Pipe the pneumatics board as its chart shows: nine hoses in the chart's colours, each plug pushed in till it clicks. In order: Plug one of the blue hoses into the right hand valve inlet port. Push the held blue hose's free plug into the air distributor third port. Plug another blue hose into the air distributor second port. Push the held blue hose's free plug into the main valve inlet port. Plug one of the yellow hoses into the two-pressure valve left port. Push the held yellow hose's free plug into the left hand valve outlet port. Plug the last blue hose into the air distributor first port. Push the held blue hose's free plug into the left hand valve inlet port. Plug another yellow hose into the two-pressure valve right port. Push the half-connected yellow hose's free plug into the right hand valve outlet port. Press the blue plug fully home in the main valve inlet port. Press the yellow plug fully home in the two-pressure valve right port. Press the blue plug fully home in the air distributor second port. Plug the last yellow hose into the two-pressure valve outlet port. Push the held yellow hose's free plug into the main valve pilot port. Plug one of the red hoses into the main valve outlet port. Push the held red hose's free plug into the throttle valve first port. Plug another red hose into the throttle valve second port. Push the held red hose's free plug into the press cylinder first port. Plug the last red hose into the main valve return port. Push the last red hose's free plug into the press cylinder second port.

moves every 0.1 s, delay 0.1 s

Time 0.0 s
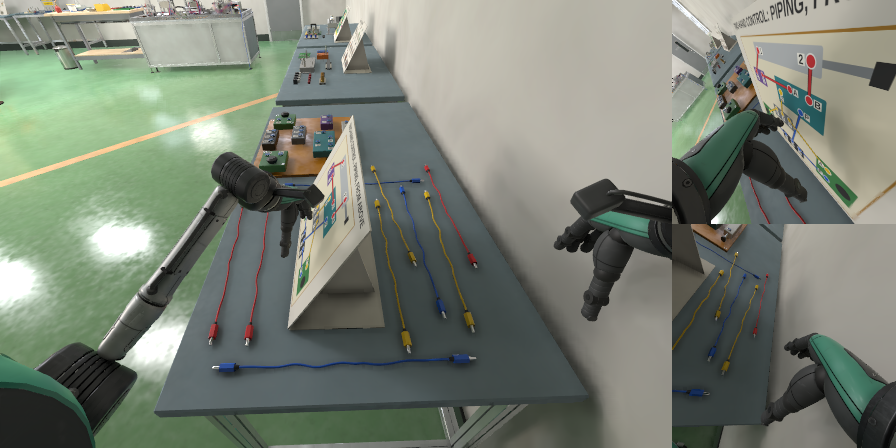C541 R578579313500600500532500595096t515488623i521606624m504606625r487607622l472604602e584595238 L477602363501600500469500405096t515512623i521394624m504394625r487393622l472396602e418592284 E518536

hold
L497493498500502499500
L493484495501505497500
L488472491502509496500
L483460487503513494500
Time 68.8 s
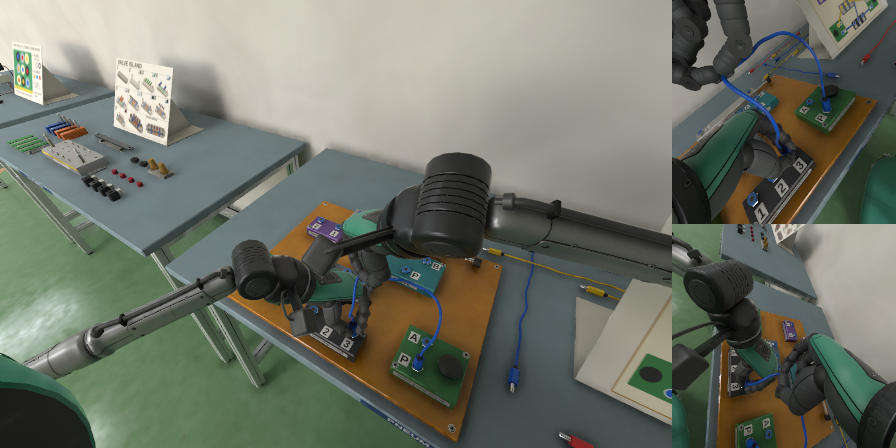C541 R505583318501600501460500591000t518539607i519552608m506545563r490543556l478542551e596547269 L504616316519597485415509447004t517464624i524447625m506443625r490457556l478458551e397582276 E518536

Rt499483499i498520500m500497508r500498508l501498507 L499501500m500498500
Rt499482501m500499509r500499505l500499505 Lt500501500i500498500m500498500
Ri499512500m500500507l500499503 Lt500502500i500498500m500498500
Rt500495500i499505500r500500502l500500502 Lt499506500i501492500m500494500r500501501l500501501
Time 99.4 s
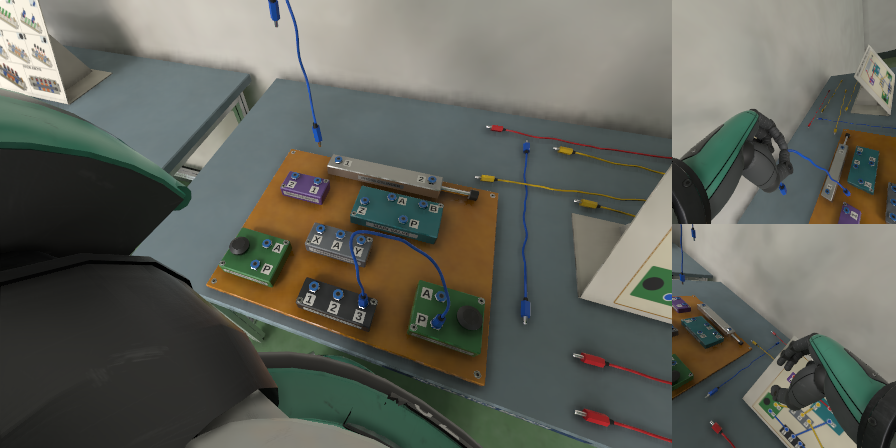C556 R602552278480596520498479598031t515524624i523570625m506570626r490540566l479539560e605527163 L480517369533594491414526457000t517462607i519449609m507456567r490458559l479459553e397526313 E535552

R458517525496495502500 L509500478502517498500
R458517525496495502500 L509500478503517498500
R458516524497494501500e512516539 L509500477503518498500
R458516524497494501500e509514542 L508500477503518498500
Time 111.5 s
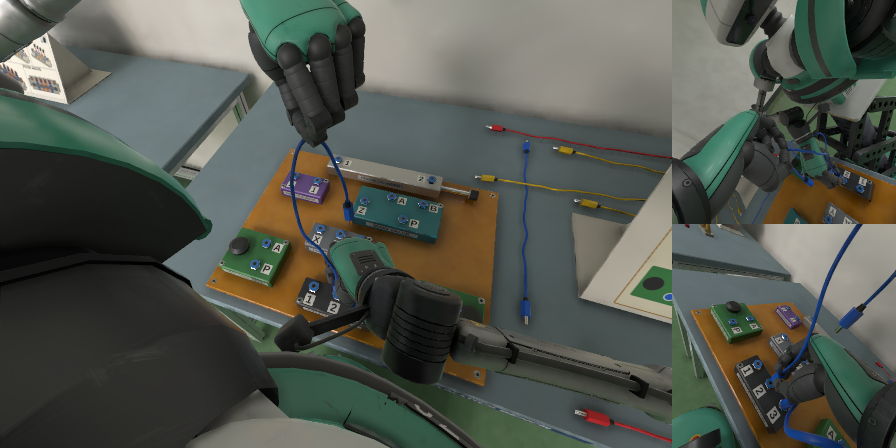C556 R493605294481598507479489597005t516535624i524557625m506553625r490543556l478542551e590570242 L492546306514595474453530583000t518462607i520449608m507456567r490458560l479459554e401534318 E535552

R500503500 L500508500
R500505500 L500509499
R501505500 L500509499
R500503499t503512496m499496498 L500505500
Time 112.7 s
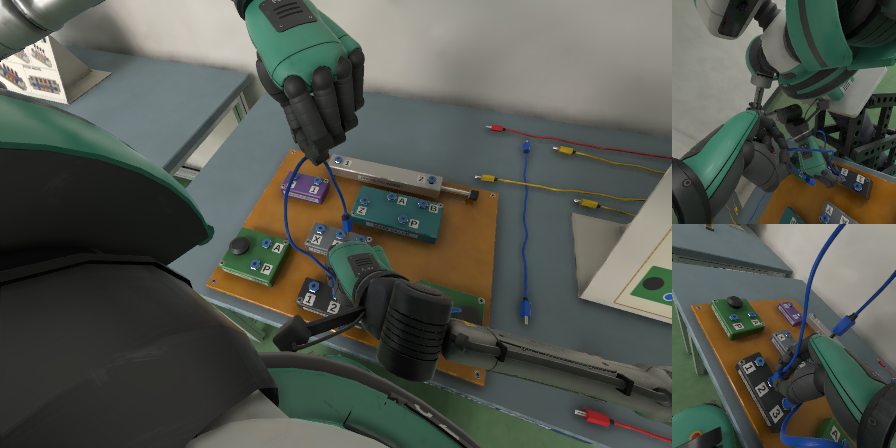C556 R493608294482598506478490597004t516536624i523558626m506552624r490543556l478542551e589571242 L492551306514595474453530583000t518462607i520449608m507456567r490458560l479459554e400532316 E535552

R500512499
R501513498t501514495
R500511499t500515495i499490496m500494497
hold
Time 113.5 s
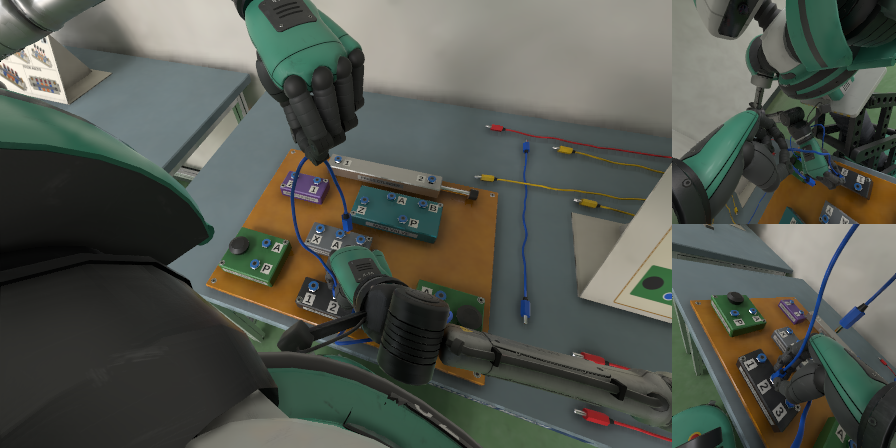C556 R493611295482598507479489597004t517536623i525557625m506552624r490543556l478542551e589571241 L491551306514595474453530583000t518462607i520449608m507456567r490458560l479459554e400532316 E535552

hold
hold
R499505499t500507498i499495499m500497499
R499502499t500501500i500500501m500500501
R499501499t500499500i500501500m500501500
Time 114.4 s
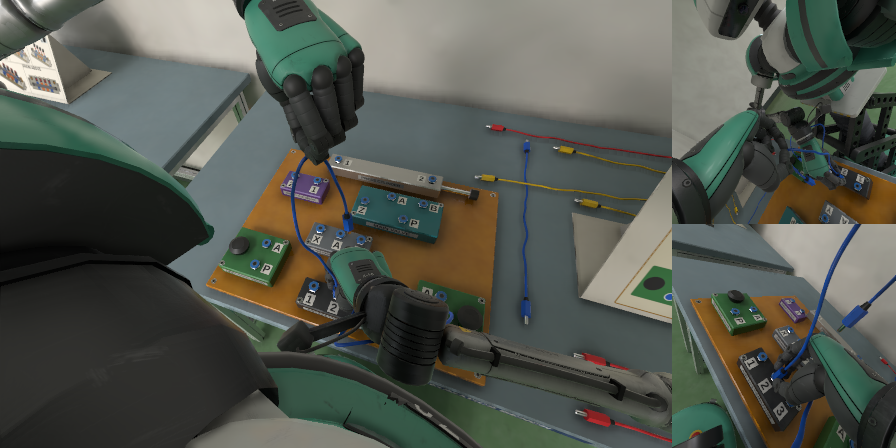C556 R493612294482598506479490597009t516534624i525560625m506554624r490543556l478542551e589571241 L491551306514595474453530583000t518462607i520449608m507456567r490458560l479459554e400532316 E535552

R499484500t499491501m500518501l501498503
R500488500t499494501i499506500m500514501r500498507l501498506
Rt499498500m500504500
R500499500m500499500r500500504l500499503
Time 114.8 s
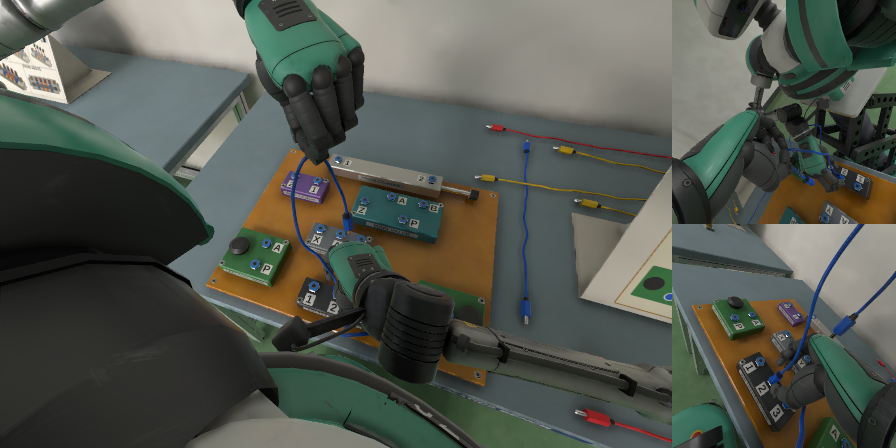C556 R493607294482598506478490597030t516525625i524569626m506571625r490541561l479539556e590570242 L491551306514595474453530583000t518462607i520449608m507456567r490458560l479459554e400532316 E535552

Rm500498500r500500502l500500502
Rt500504500i499496500m500498500r500500503l500500502
R499499500t500505500i499494500m500495500
R499497500i500494500
Rt500504500i500494500m500495500
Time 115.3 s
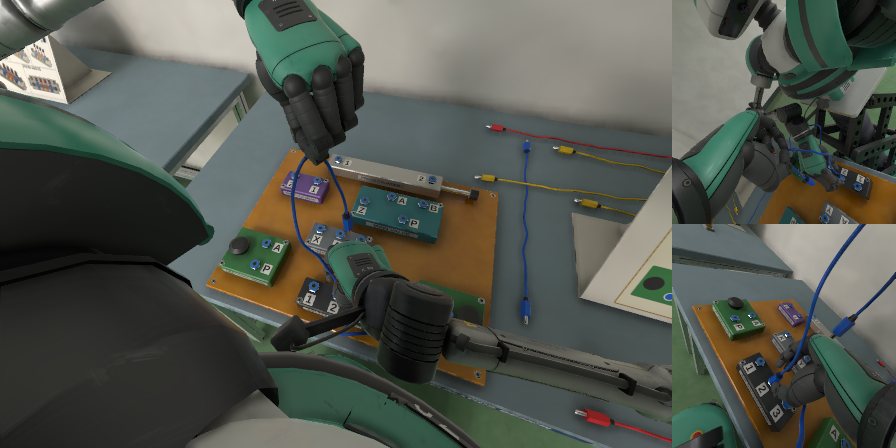C556 R492607294482598506478490597022t515529624i523564626m506567625r490541566l478539559e589570242 L491551306514595474453530583000t518462607i520449608m507456567r490458560l479459554e400532316 E535552

Rt500504500i500494500m500495500
R500500500i500494500m500495500
Rt499504500i500494500m500495500
Rt499504500i500494500m500495500
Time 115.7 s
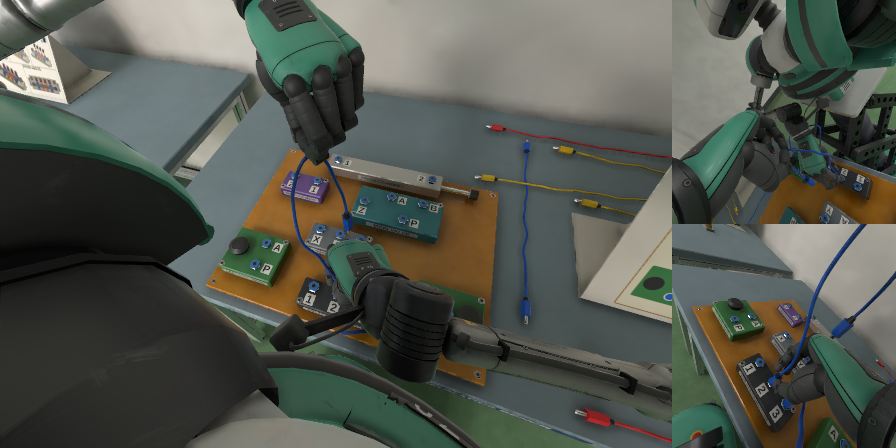C556 R492607294482598506478490597011t516533624i524557626m506561625r490541566l478539559e589570243 L491551306514595474453530583000t518462607i520449608m507456567r490458560l479459554e400532316 E535552

Rt500504500i500494499m500495500
Rt500505500m500495500
Rt500499500m500495500
R500501500t500502500m500499500
R500504499t501508497i499496499m500497498r500500499
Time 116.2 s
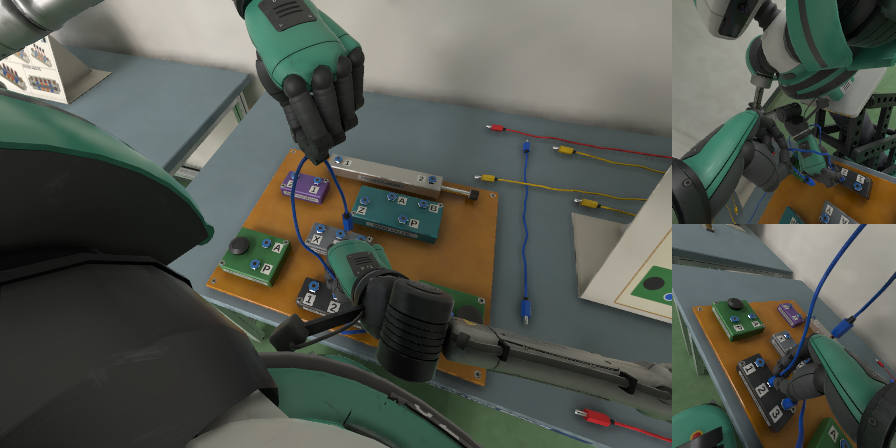C556 R492606294482598506478490597003t515536625i524552625m506555626r490541566l478539559e589570243 L491551306514595474453530583000t518462607i520449608m507456567r490458560l479459554e400532316 E535552

R500507498t501510497r500500497l501500498
R500509499i499496499m500496498
R500511499t500507498r500500497l501500497e500500499
Ri498495498r500500497
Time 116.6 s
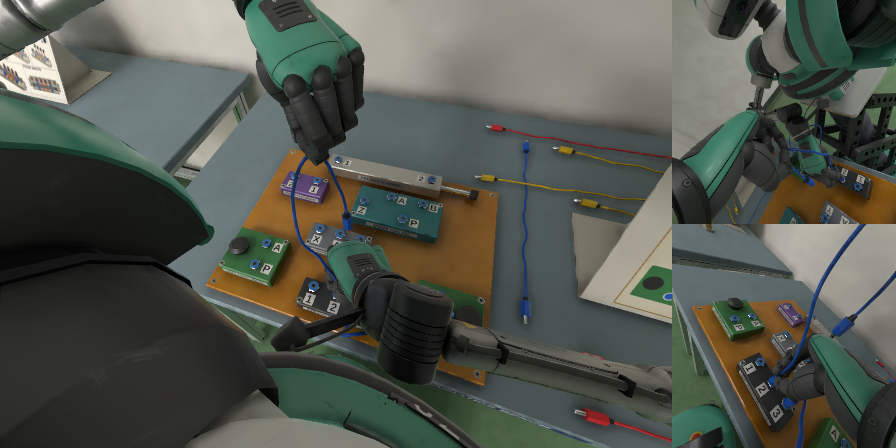C556 R492607294482598507478489597001t515537624i524552626m506555625r490541564l479539558e589571242 L491551306514595474453530583000t518462607i520449608m507456567r490458560l479459554e400532316 E535552

Rt500508498l500501498
Rt501509497r500501498
Rt501511497m500494498l500501499
Rr500501499
R500506500t500505498i499500499m500499499r500500501
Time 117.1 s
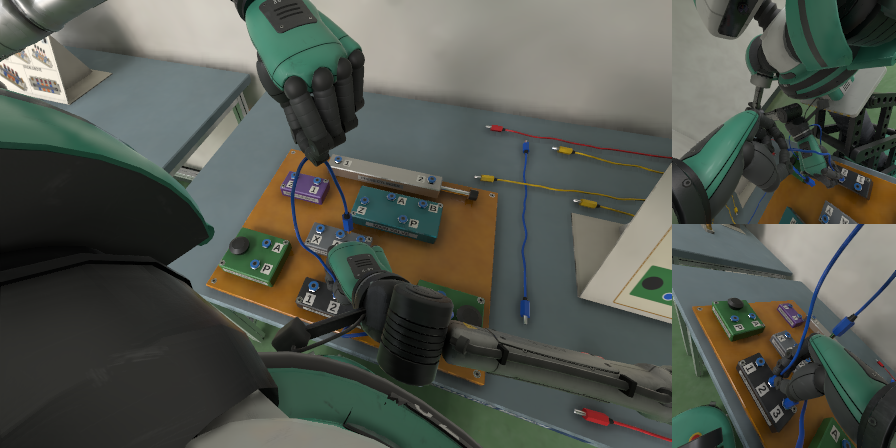C556 R492607294482598507478489597001t515537624i524552626m506555625r490541561l479540555e590570243 L492551306514595474453530583000t518462607i520449608m507456567r490458560l479459554e400532316 E535552

R500502500t500495500i501510501m500507500r500499503l500500502
R499501500t500488500i500515500m500512500r500499505l500500503
Rt500486500m500513500
R500500500t500490500i499511499m500508500l500500502
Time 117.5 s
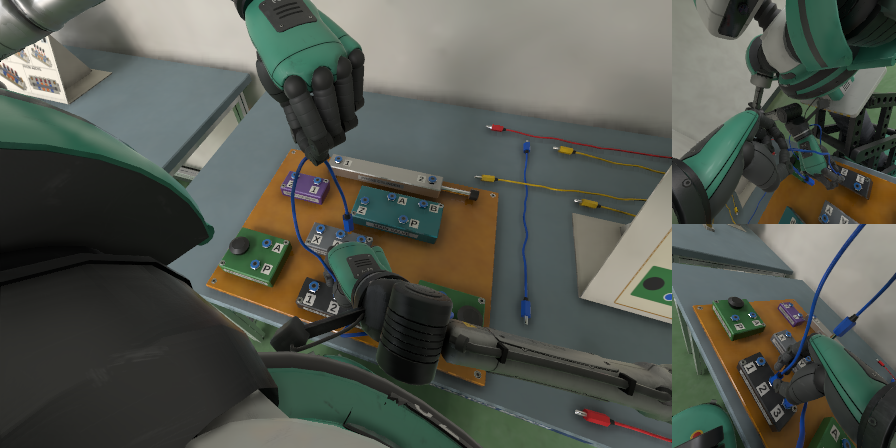C556 R492608294482598506478490597018t515531624i524563626m506564625r490540564l478540557e590570243 L492551306514595474453530583000t518462607i520449608m507456567r490458560l479459554e400532316 E535552

Rt500496500i499504500m500503500r500500501
Rl500499501
hold
Rt500501500
Rl501499501
R500499500
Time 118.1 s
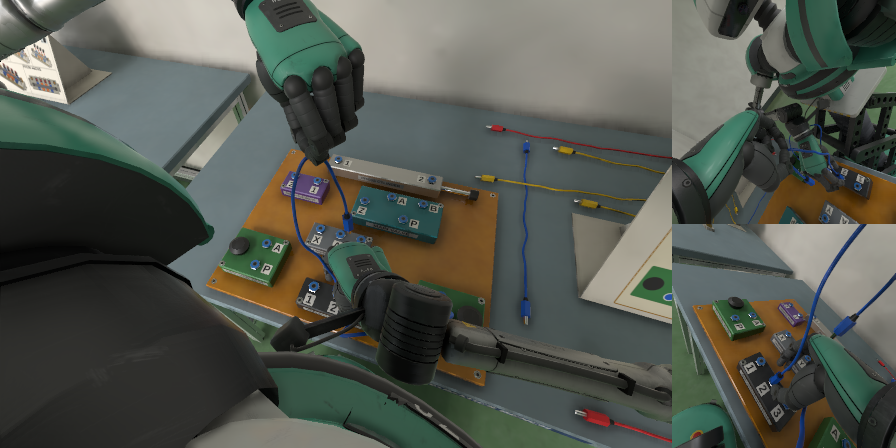C556 R492608294482598506478490597030t515524624i523569626m506569625r490540566l478539559e589570243 L492551306514595474453530583000t518462607i520449608m507456567r490458560l479459554e400532316 E535552

R502495500 L502501501
R504489501 L503503502
R507484503 L506505504
R512480507499499500500 L509507505
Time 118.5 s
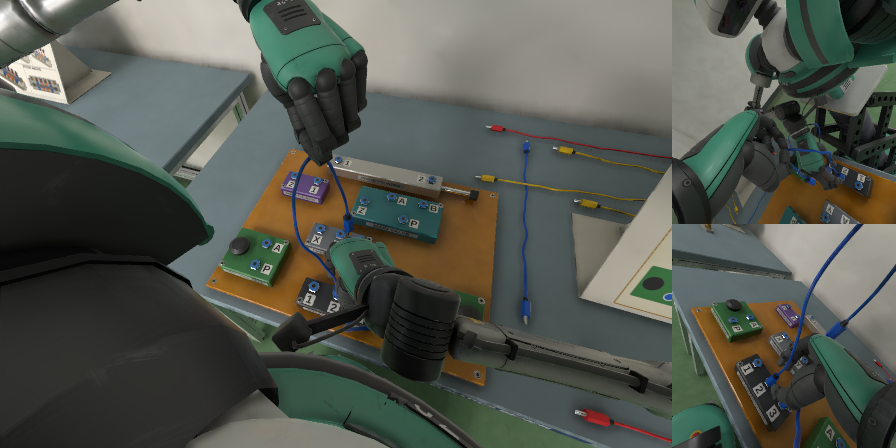C556 R494604294482598506478490597029t515525624i523569626m506569625r490540566l479539560e590569243 L492552306514595474453530583000t518462607i520449608m507456567r490458560l479459554e400533317 E535552

R522479516498497501500 L511509507
R531481523498495502500 L513511509
R537483527498494502500e523474488 L515512510500499500500
R539483529498493502500 L516512509
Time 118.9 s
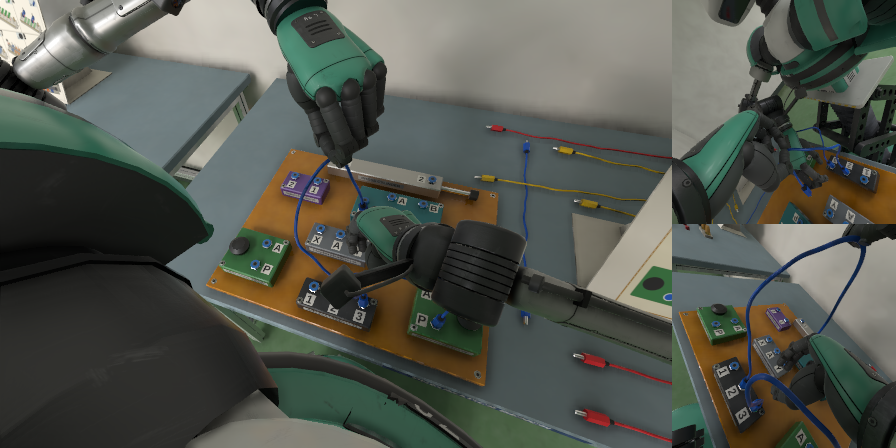C556 R504597302481598502473492596029t515525624i523569626m506569625r490540566l479539560e597562240 L498556310514595473453530583000t518462607i520449608m507456567r490458560l479459554e406541321 E535552

R539482530498493502500 L515512509
R538483530498494502500 L514513510
R538483530498494502500 L514512510
R537485529498493502500 L515512510
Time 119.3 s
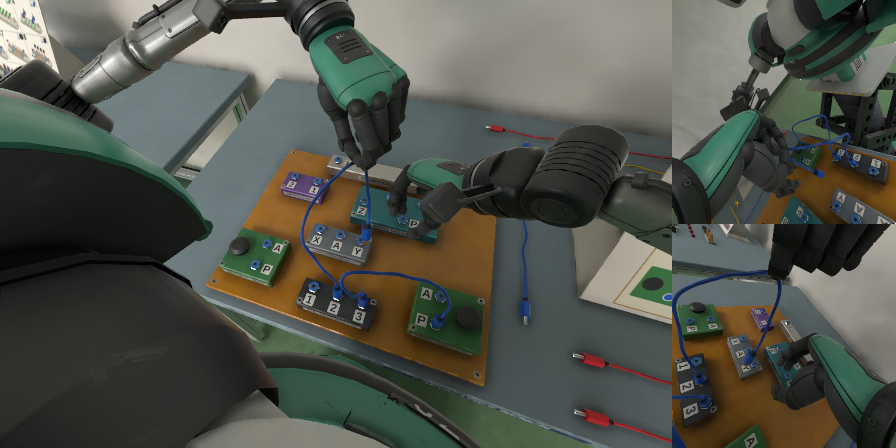C556 R521590315479598497463495593029t515525624i523569626m506569625r490540566l479539560e604553237 L504562314514595473452530583000t518462607i520449608m507456567r490458560l479459554e413548325 E535552

R528492527497492502500 L515512509500499500500
R515501524497490503500 L514511508
R501511521496487503500 L511510508
R491519517495486503500e481507524 L509508507e507502503
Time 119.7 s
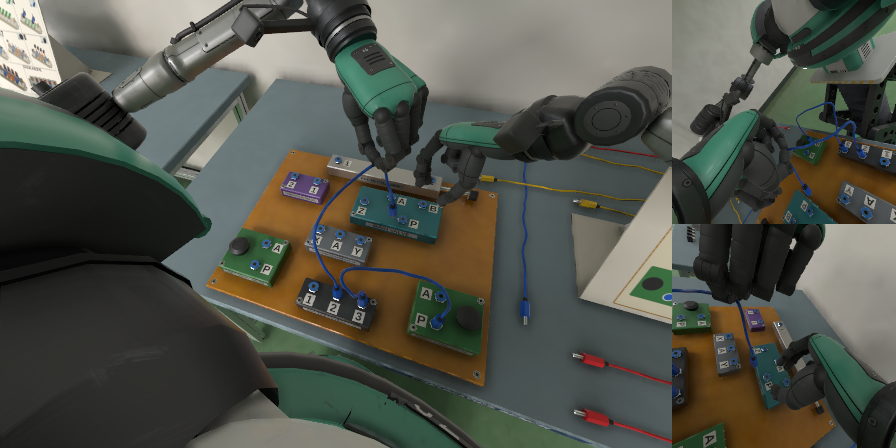C556 R531588326477597488451499587029t515525624i523569626m506569625r490540566l479539560e603550239 L511567318514595473452530582000t518462607i520449608m507456567r490458560l479459554e419553327 E535552

R488518513496488502500e482506521 L506505504e504500502
R492513509498492501500e486505515 L504503502
R496506504499496501500
L501500500
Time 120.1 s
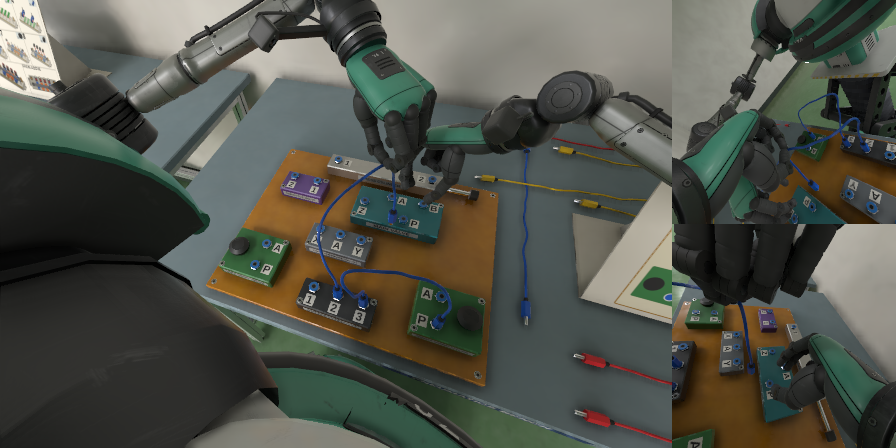C556 R527595330476595479437502578029t515525624i523569626m506569625r490540566l479539560e596552248 L513569319514595473452530582000t518462607i520449608m507456567r490458560l479459554e423554328 E535552

hold
hold
hold
hold
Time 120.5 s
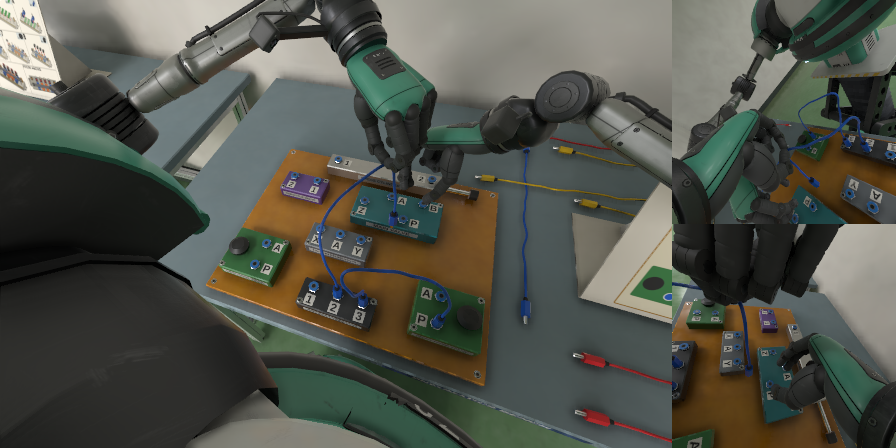C556 R527595330476595479437502578029t515525624i523569626m506569625r490540566l479539560e595553249 L513569319514595474452530582000t518462607i520449608m507456567r490458560l479459554e423554328 E535552

hold
hold
hold
hold
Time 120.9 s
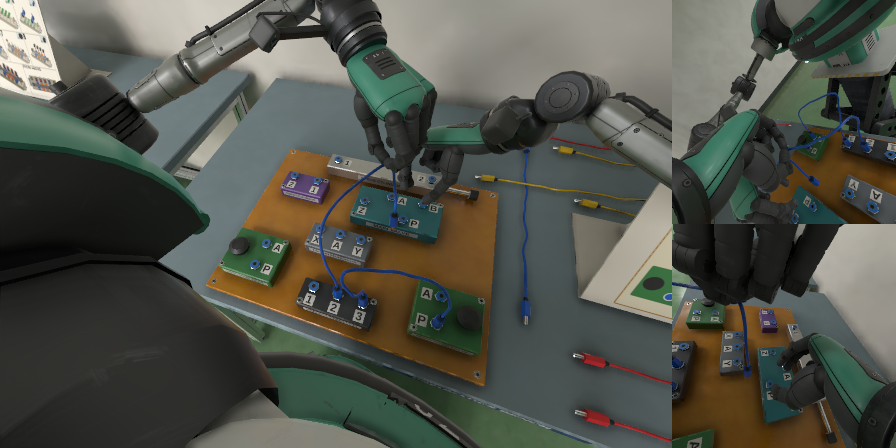C556 R527595330476595479437502578029t515525624i523569626m506569625r490540566l479539560e595553249 L513569319514595473452530582000t518462607i520449608m507456567r490458560l479459554e423554328 E535552

hold
R493503493500499499500
R485507486500498499500
R480509482500498499500
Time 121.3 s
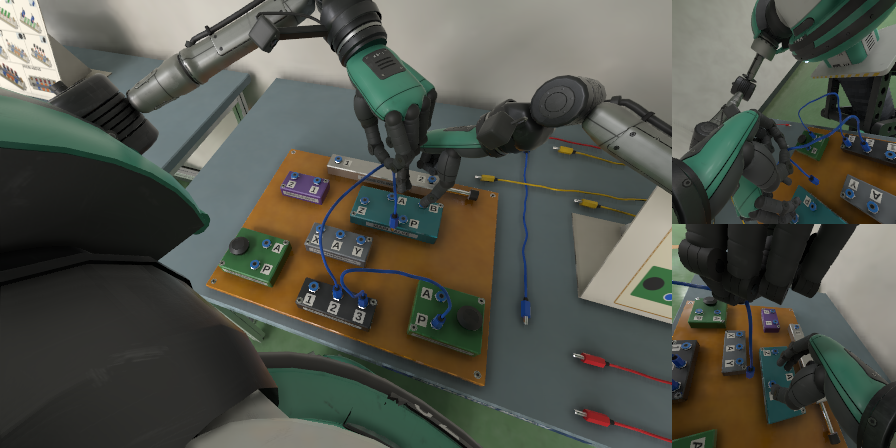C556 R525596328477595478436502577029t515525624i523569626m506569625r490540566l479539560e595553248 L513569319514595473452530582000t518462607i520449608m507456567r490458560l479459554e423554328 E535552

R480510482500498499500
R484509486
R489506491
R494503495
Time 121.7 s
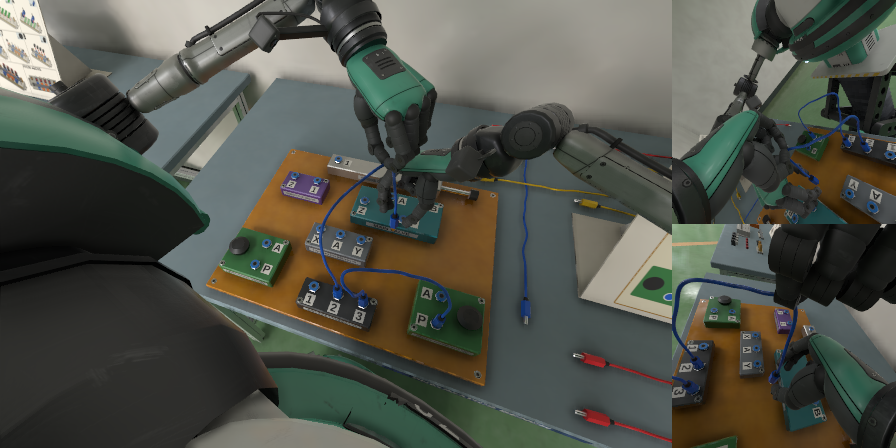C556 R517600322479595478435503576029t515525624i523569626m506569625r490540566l479539560e595555247 L513569319514595473452530582000t518462607i520449608m507456567r490458560l479459554e423554328 E535552

R498501498
hold
hold
R500499497t500504500i500494500m500495500
R501498495
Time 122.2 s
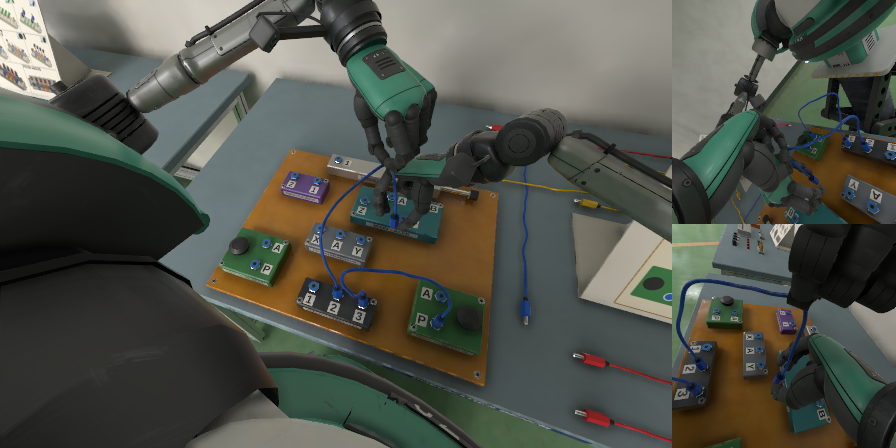C556 R516600321478595478435503576029t515525624i523569626m506569625r490540566l479539560e595556247 L513569319514595473452530582000t518462607i520449608m507456567r490458560l479459554e423554328 E535552

R501499496i500494500m500495500
Rt500503501i500494500m500495500
Rt500503501i500494500m500495500
Rt500504500i500493500m500495500
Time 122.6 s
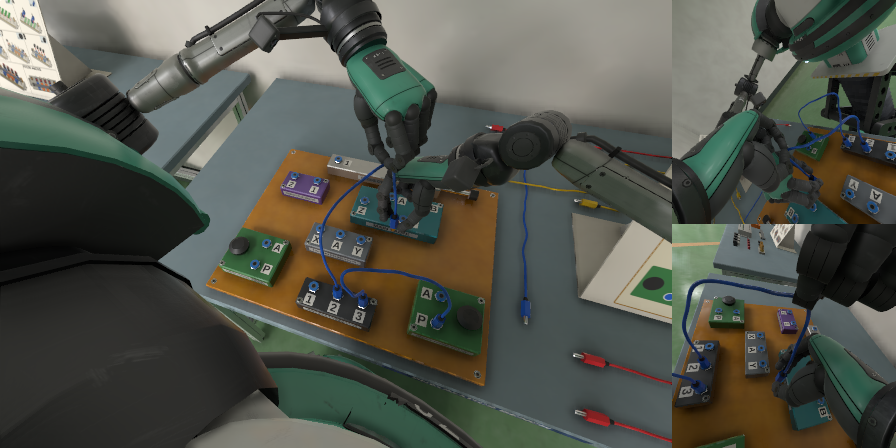C556 R517600319478595478435503576017t515529625i523561626m506562626r490540566l479539560e596556246 L513569319514595474452530582000t518462607i520449608m507456567r490458560l479459554e423554328 E535552

Rt499506500i500493500m500495500
Rt499506500i500493500m500495500
Rt500506500m500494500
Rt501505498i499496498m500497498
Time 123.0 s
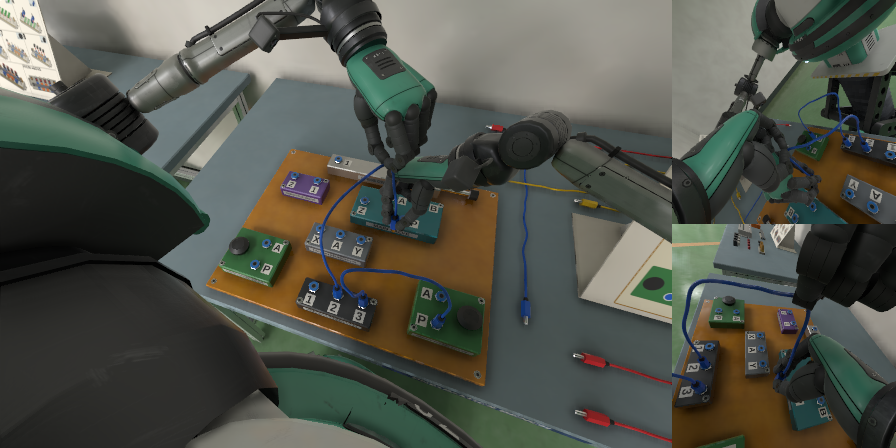C556 R517600319478595478435503576008t515533625i524554627m506557626r490540566l479539560e596556246 L513569319514595473452530582000t518462607i520449608m507456567r490458560l479459554e423554328 E535552

Rt501512495i499494497m499495497r500500498l500501498
R502500502500501499500t502519492i498492496m499493495r500500497l501500497 L501500502499499499500
R506500510500505499500 L506502511497497497500
R511502519501508500500t501517494i498492497m500491496r500500497l501500497e499496503 L512506520494495495500
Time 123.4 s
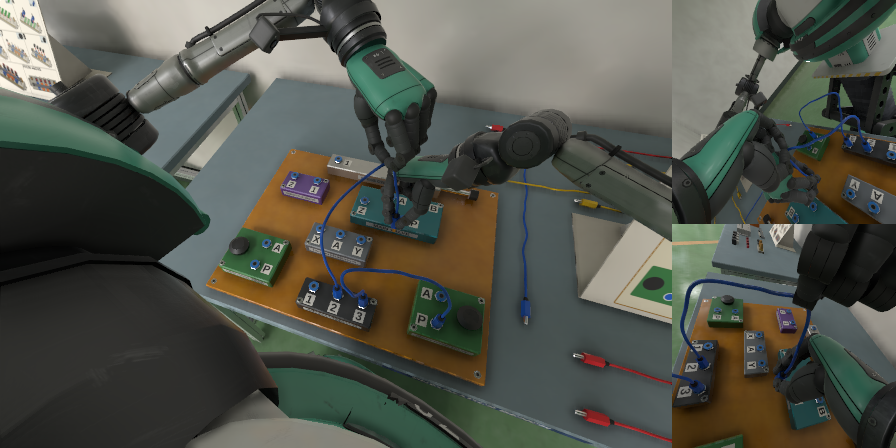C556 R517600320479595478436503577004t516535624i524552625m506557625r490540564l479539557e596556246 L514569320516595473451532581000t518462607i520449608m507456567r490458560l479459554e423554328 E535552

R516507526501510500500r500500497 L517511526493495495500
R517510525501510500500l500500498 L518515526493495495500
R511512515501507500500r500500497l500500498 L512516516494495495500t501495498i501505497m500500499r500500499
R503510505 L505514505495495495500i501506496m500499498r500500498l500500499
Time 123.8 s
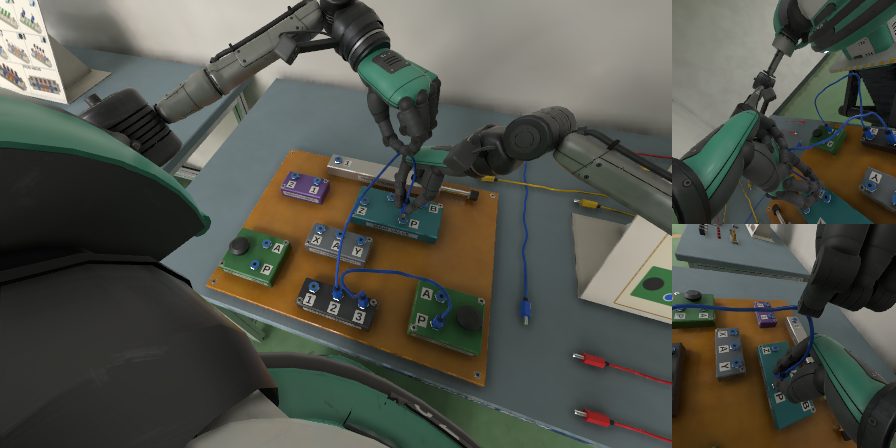C556 R523604330476595482447502585004t516536624i524552625m507557626r490540561l479539555e595555247 L521575330525590464448544573000t518462607i520449608m507456567r490458560l479459554e428559328 E535552

R499505500r500501497l500501498 L500508500497497497500t500495497r500499497l500499498
Lt500497498i500504497r500500499l500499499
hold
R501500500m499490495r499501498l500501499 Lm500501501r500501501l500501501
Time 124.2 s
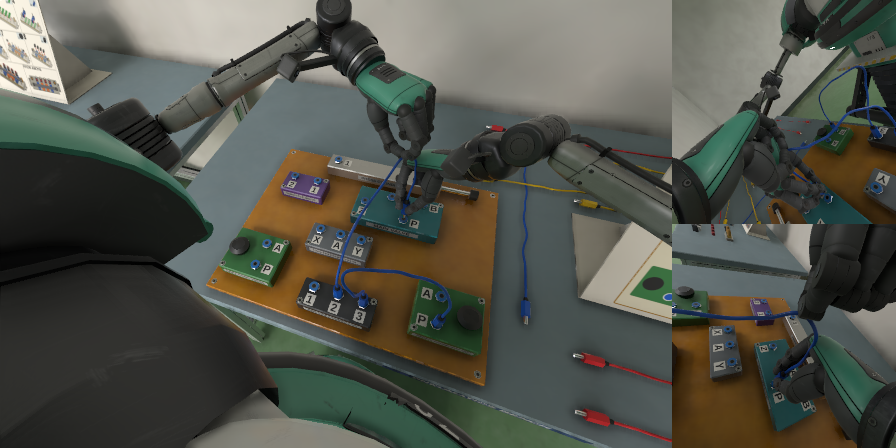C556 R524606331476596483448502585004t516536624i524552625m507557626r491541558l479540553e594557248 L522577331530587461447549570000t518462606i520449608m507455565r490458557l478459552e428561327 E535552

Lr500500501
Ll501501501
Rr500502499l500501499 Lm500500501r500500501
R500500500503500499500
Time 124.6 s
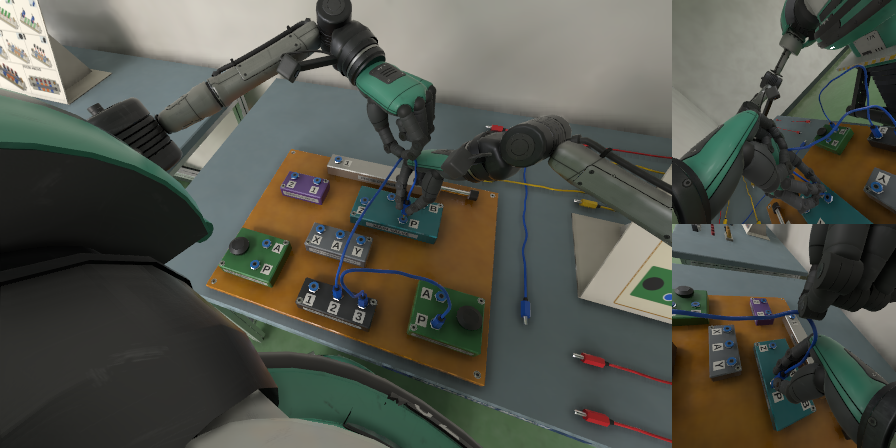C556 R524606331476596483448502585004t516536624i524552625m506557625r490542556l478541552e594557247 L522577331529588462447548570000t518462606i519449608m507456566r490458559l479460553e427561327 E535552

R500501499506500499500 L501502500l500500501
R500502498507500499500 L501504500
R500502498508500498500 L500506499
R500502498507500498500 L500506499
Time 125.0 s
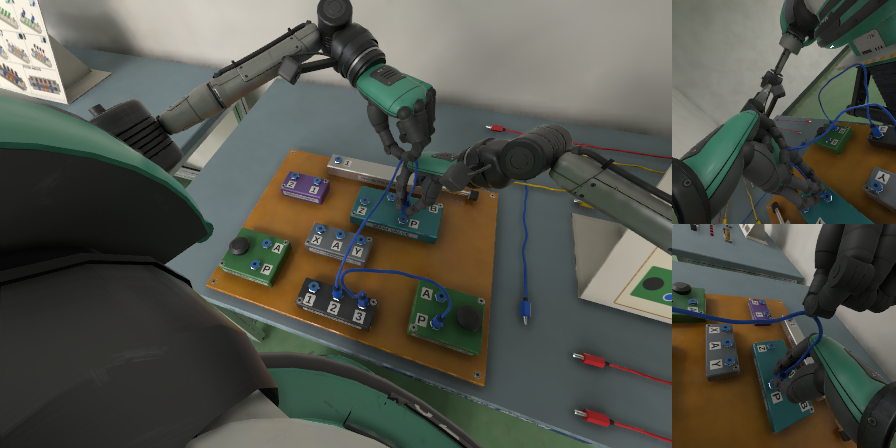C556 R524607331477597491448495585004t516536624i524552625m506557625r490543556l478542551e595558245 L522579331529588462447548570000t518462606i519449608m507456566r490458559l479460554e428561327 E535552

R499502499 L500507500
R500503500 L500508500
R500505500 L500510500
R500504500 L500508499
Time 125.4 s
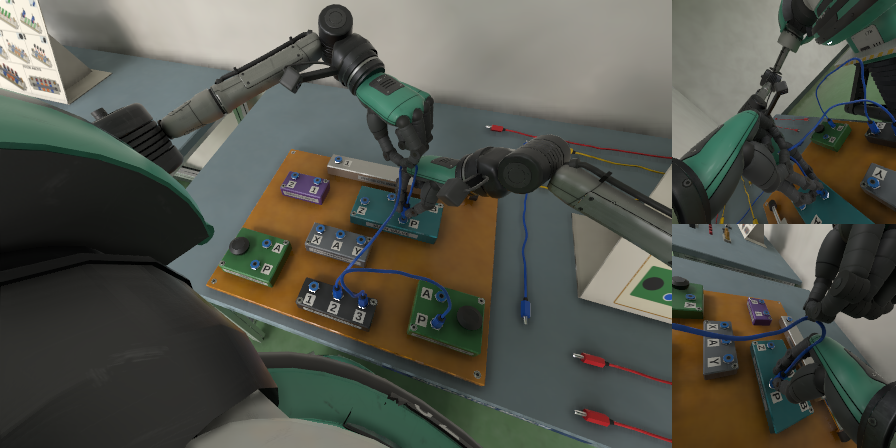C556 R524608331478598496448492585004t516536624i524552625m506557625r490543556l478542551e596559243 L522582331529588462447548570000t518462606i519449608m507456566r490458559l479460554e428562327 E535552

R500502500
L500500500
hold
hold
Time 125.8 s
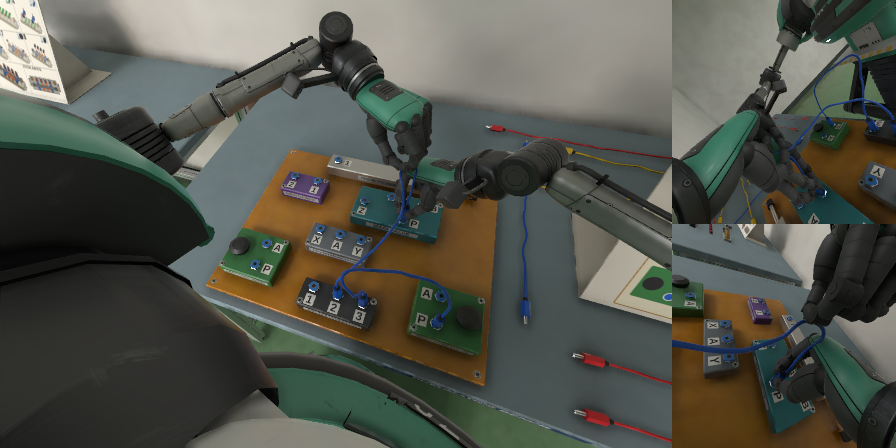C556 R524609331478597496448492585004t516536624i524552625m506557625r490543556l478542551e596559243 L522583331529588462447548570000t518462606i519449608m507456566r490458559l479460554e427563326 E535552

R501503500
R501507500
R501510500
R501512500
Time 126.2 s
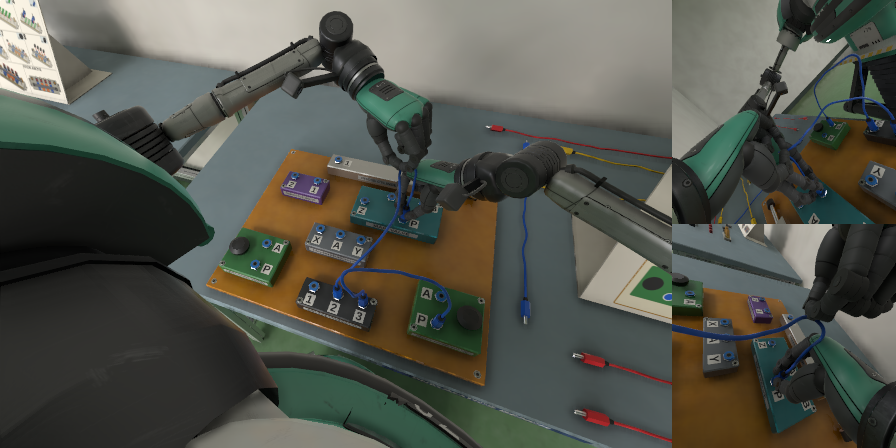C556 R524610331478597496448492585004t516536624i524552625m506557625r490543556l478542551e596560243 L522583331529588462447548570000t518462606i519449608m507456567r490458559l479460554e428563326 E535552

R502513499
R502513499
hold
R502509500
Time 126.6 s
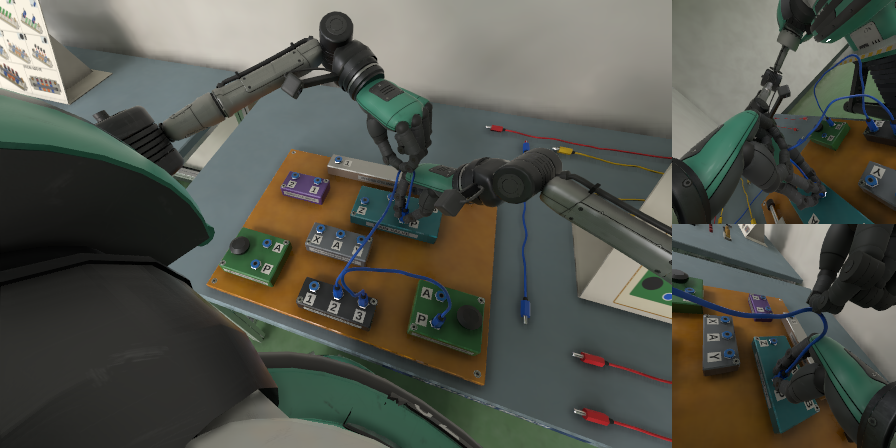C556 R524612331478597497448491585003t517536624i524552625m506556625r490543556l478542551e596561243 L522583331529588462447548570000t518462606i519449608m507456566r490458559l479460554e428563327 E535552

hold
hold
R502504500
R501500500
R501499500
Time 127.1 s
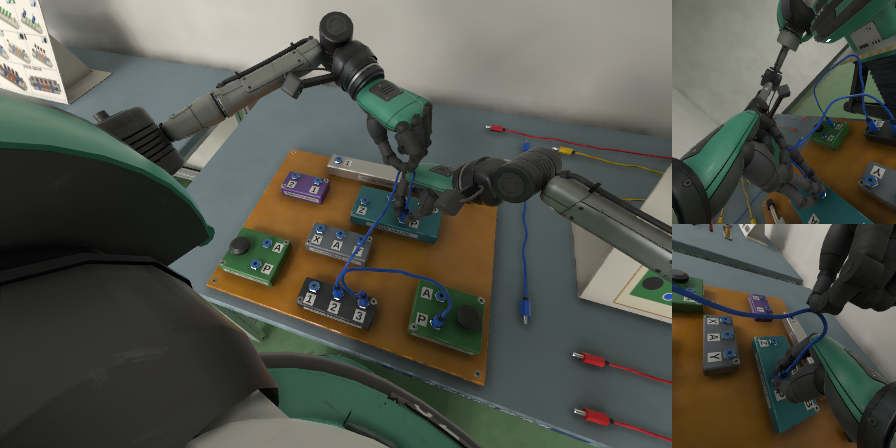C556 R524612331478597496448491585003t517536624i524552626m506557625r490543556l478542551e596561243 L522583331529588462447548570000t518462606i519449608m507456566r490458559l479460554e428563326 E535552

R501499500
hold
R501499500
Rt499515495i497491496
hold
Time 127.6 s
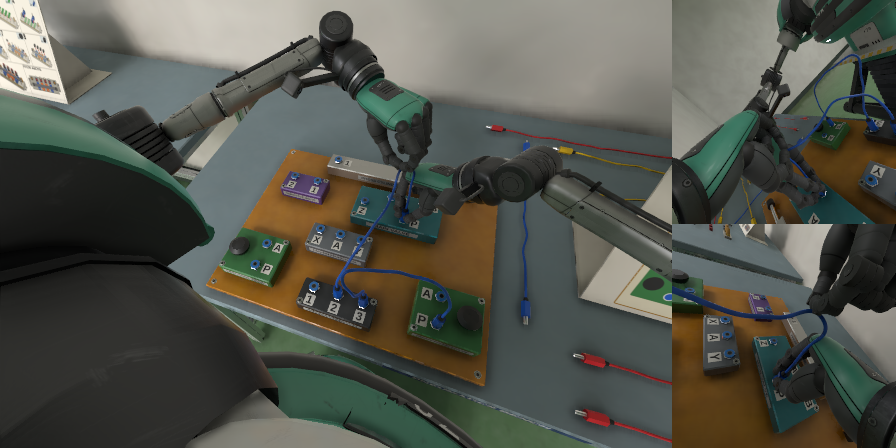C556 R524612331478598496448492585004t516536624i524552625m506557625r490543556l478542551e596561243 L522583331529588462447548570000t518462606i519449608m507456566r490458559l479460554e428563326 E535552

Rt499512496i498493497m499493496
R501500500t500504499i499498499m500497499 L500501500t500501500i500497499m500500502r500501502l500500501
Rt501500500i500501500m500501500e501497501 Lt499511501i498486500m500499504l500500502
R501501501t500499500i500501500m500501500 Lt499517501i497480500m500499504r500503504
R501501500t500498500i500502500m500502500 Lt499515501i497482500m500499504r500502504l501502503
Rt499498500i500502500m500502500 Lt499510501i498489500m500501504l501502503
